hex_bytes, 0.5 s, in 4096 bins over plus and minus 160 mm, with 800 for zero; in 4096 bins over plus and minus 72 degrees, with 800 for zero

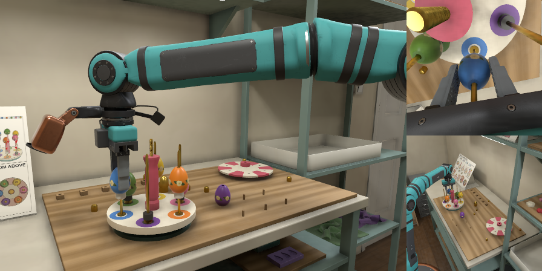R -175 196 614, 0 100 0, 51 0 -86, 42. Base. Camera 318, 0 16 99, 100 -1 0

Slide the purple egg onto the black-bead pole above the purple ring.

85A7F95687FC8087D5787800800800
